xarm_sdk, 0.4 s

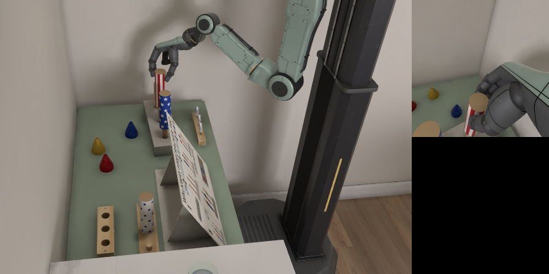R 487 -228 266, 28 29 -91, 71 -70 0, 36, tips 19 27 149, 31 82 150, 8 82 150, -13 51 68. Base. Camera 645 1286 1195, -17 -76 -63, -98 18 5
arm.set_servo_cartesian([487.4, -228.1, 266.5, 179.9, -23.8, 45.6])
arm.set_gripper_position(263)
arm.move_thumb(19.2, 27.3, 148.7)
arm.move_index(31.0, 82.0, 150.3)
arm.move_middle(8.4, 82.1, 150.2)
arm.move_ring(-13.3, 51.5, 67.8)
base.move(0.0, 0.0, 0.0)

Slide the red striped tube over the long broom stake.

arm.set_servo_cartesian([487.4, -228.1, 264.6, 179.8, -23.8, 45.5])
arm.set_gripper_position(367)
arm.move_thumb(19.2, 19.1, 148.6)
arm.move_index(31.0, 90.8, 150.2)
arm.move_middle(8.5, 91.8, 150.3)
arm.move_ring(-13.3, 49.5, 70.8)
